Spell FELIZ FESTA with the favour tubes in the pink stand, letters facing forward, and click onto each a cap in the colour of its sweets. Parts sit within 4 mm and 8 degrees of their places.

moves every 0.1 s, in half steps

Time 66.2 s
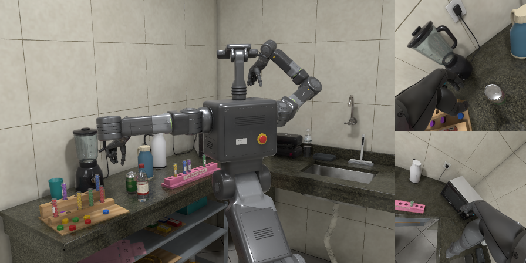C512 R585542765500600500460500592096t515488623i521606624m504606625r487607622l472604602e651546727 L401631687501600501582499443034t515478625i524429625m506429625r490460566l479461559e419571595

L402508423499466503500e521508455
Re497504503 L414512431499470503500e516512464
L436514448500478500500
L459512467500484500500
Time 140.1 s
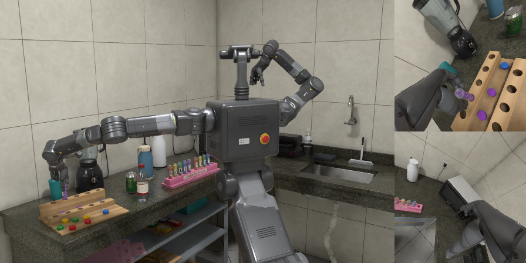C512 R589542768500600500460500592096t515488623i521606624m504606625r487607622l472604602e654546730 L351646643500600500521500402026t515474625i523432625m506433625r490460566l479461559e423573599

Lt500495500i500504500m500505500
Lt500495500i500504500m500505500
Lt500495500i500504500m500505500
Lt500495500i500504500m500505500
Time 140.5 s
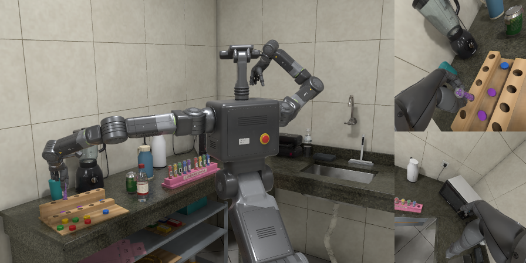C512 R589542768500600500460500592096t515488623i521606624m504606625r487607622l472604602e654546730 L351646643500600500521500402016t515469625i523436625m506438626r490460566l479461559e423573599

Lt500498499i501500500m500501499
Lt500493498i500501500m500502499r500500499
Lt501489496i499504498m500504497r500500497l500500498
Lt501486496i499506498m499507497
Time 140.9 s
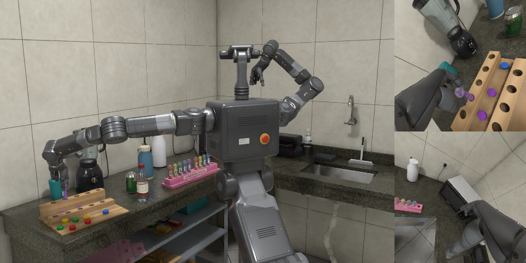C512 R589542768500600500460500592096t515488623i521606624m504606625r487607622l472604602e654546730 L351646643500600500521500402014t515467624i524437625m507439625r490460565l479461559e423573599

Lt501488496r500500497l501500497
L503496501500496500500t501488496i499506498r500500497
L503496501501488502500m500506498l501499497
L503498501501474502500i499507498r500500497
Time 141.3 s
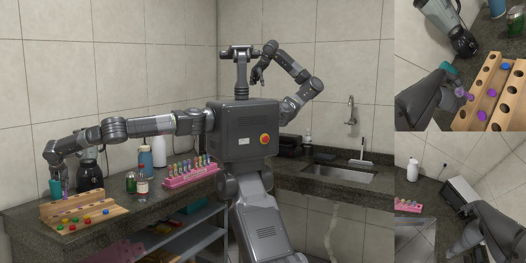C512 R589542768500600500460500592096t515488623i521606624m504606625r487607622l472604602e654546730 L351646643500600500523500403013t515466624i524437625m506440625r490460562l479461556e423574597

L503498501500460500500
L502496499500448500500r500499497l500500498
L500496500500444500500e520494459
L501496502500440500500
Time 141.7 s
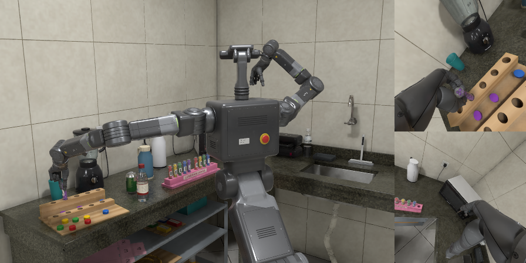C512 R589542768500600500460500592096t515488623i521606624m504606625r487607622l472604602e654546730 L351646643500600500554500416013t515466624i524437625m506440625r490460558l479460553e428574588

L501496504500440500500r500499498l500499498
L501498504500440500500
L501496502500440500500
L501496502500440500500r500499499l500499499
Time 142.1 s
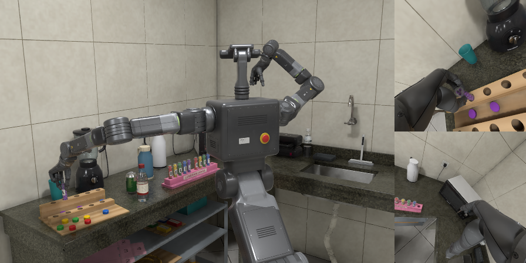C512 R589542768500600500460500592096t515488623i521606624m504606625r487607622l472604602e655546730 L351646643501600500583499445013t515466624i524437625m506440625r490459557l478459551e429571585

L501496502501438502500
L501498502501438502500
L501496502500438500500
L499496503500440500500
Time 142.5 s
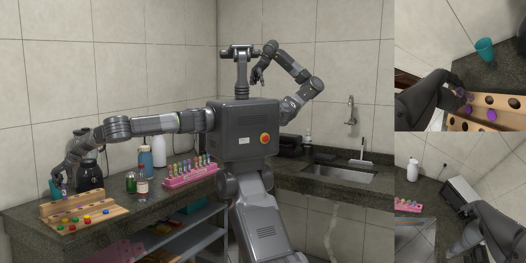C512 R589542768500600500460500592096t515488623i521606624m504606625r487607622l472604602e655546730 L351646643500600500599500484013t515466624i524437625m506440625r490458556l478458551e428570587

L499496503498444501500
L501498502498452501500
L501496502500464500500
L501496502500478500500
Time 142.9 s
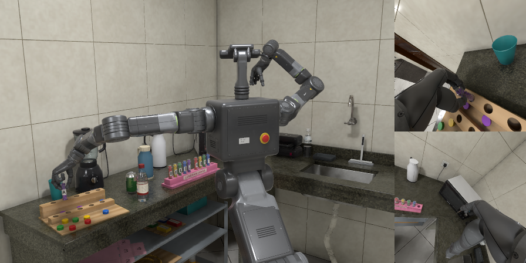C512 R589542768500600500460500592096t515488623i521606624m504606625r487607622l472604602e655546730 L351646643500600500599500517013t515466624i524437625m506440625r490458556l478458551e426571592

L503496501500490500500
L503498501
hold
hold
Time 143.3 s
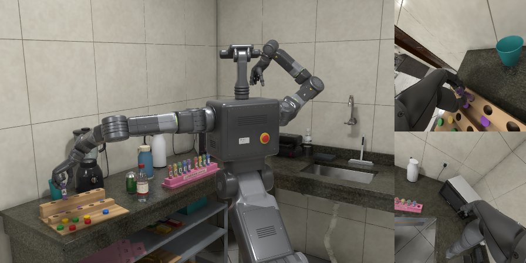C512 R589542768500600500460500592096t515488623i521606624m504606625r487607622l472604602e655546730 L351646643500600500598500521013t515466624i524437625m506440625r490458556l478458551e425571592

Lt500494499i499504499m500503499
L501500502t499500500i500501500m500501500
Lt500501500i500499500m500499500
L503500501t500501500i500498500m500498500
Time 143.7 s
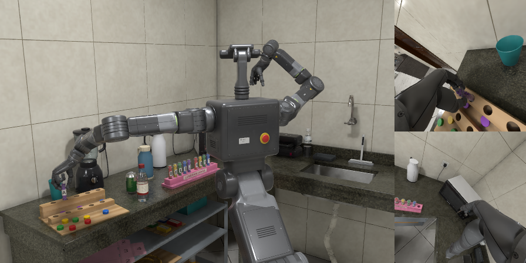C512 R589542768500600500460500592096t515488623i521606624m504606625r487607622l472604602e655546730 L351646643500600500598500521016t515469625i524436625m506439625r490458556l478458551e425571593

Lt500501500i500497500m500497500
Lt500502500i500497500m500497500
L501496502500508500500t500508500i500493500m500491500r500500503l500501503
L501494502500520500500t500508500i500495500r500501503
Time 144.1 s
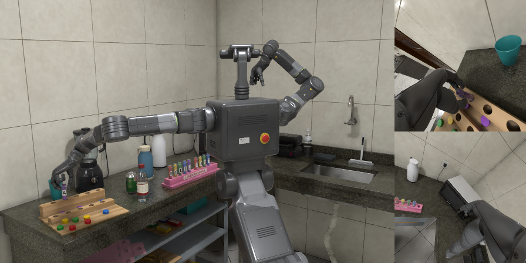C512 R589542768500600500460500592096t515488623i521606624m504606625r487607622l472604602e655546730 L351646643500600500598500518027t515473625i524431625m506432625r490458557l478459552e425571592

L501496502500534500500r500502507l501502506
L500498500500546500500r500501505l500501504
L502498499500554500500l500500503e515502473
L502498499500558500500r500500502l500500502
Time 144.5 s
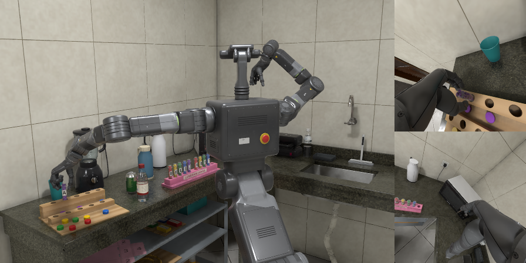C512 R589542768500600500460500592096t515488623i521606624m504606625r487607622l472604602e655546730 L351646643500600500599500485033t515477624i524429625m506429625r490460563l478460557e428570588

L503498501500560500500r500500502
L501496502500560500500
L501498502500560500500r500500502l501500501
L500500500500560500500
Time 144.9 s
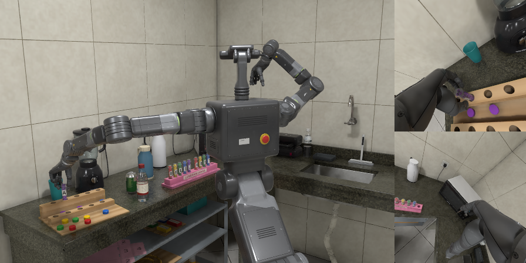C512 R589542768500600500460500592096t515488623i521606624m504606625r487607622l472604602e654546730 L351646643501600500585499447033t515477624i524429625m506429625r490460565l479460559e429570585

L500498500500560500500
L501498504501560502500l500501501
L501498504501562502500
L501498504500562500500
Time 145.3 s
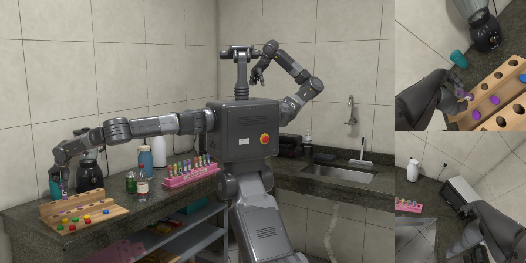C512 R589542768500600500460500592096t515488623i521606624m504606625r487607622l472604602e654546730 L351647643500600500556500417033t515477624i524429625m506429625r490460566l479461560e428572588

L501498504500558500500
L501498504500554500500
L501496504501542502500
L501496504501530502500
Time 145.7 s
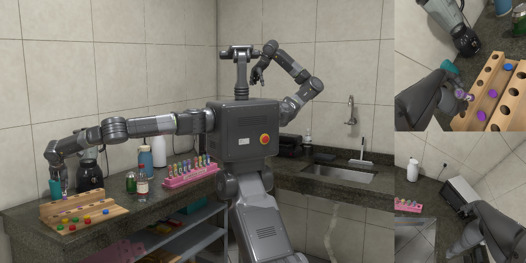C512 R589542768500600500460500592096t515488623i521606624m504606625r487607622l472604602e654546730 L351646643500600500526500403033t515477624i524429625m506429625r490460566l479461560e424573596

L503498501500516500500
hold
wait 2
Lt500497500i500502500m500503500
Lt500495500i500505500m500505500
